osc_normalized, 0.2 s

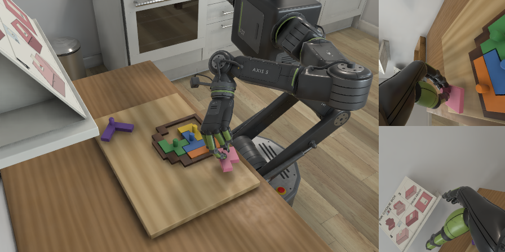R 461 47 411, 60 80 6, 80 -59 -4, 96, tips 15 -12 123, 21 106 124, 4 106 125, -13 107 122, -28 104 102. L 379 425 87, -25 41 -88, -82 -57 -3, 9, tips 15 -33 125, 24 -56 126, 6 -58 126, -10 -37 63, -21 -39 56. Camera 679 983 719, -26 -71 -66, -94 34 1

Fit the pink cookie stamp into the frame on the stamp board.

[0.000, 0.000, 0.000, 0.000, 0.000, 0.000, -1.00, 0.000, 0.000, 0.000, 0.000, 0.000, 0.000, 0.000, 0.000, 0.000, 0.000, 0.000, 0.000, 0.000, 0.000, 0.000, 0.011, -0.028, 0.069, -0.002, 0.000, -0.214, 1.00, 0.000, 0.000, 0.000, 0.000, 0.000, 0.000, 0.000, 0.000, 0.000, 0.000, 0.000, 0.000, 0.000, 0.000, 0.000]
